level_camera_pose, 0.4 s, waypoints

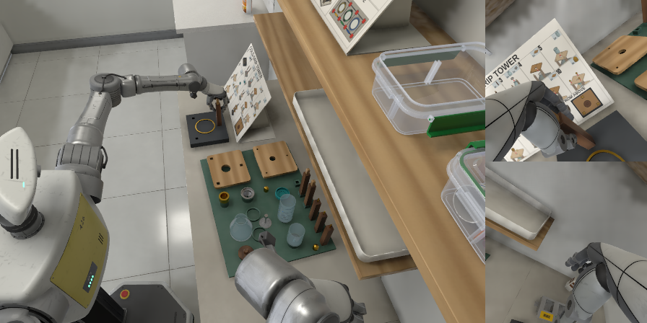R 146 671 174, 0 100 0, 100 0 1, 104, tips 9 -10 133, 25 112 135, 7 113 135, -11 113 131. L -108 1066 1163, 3 100 1, -98 3 -21, 21, tips 15 -31 134, 26 -68 135, 7 -68 136, -11 -46 60. Base. Camera 1200, 0 78 62, 100 0 0
R536668293500600500600500501104t500500500i500500500m500500500r500500500 L473767541503600501402503479021t500500500i500500500m500500500r500500500 B500500500

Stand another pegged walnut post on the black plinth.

L473756541503600501402503479045t498511500i500488500m500487500r500501507
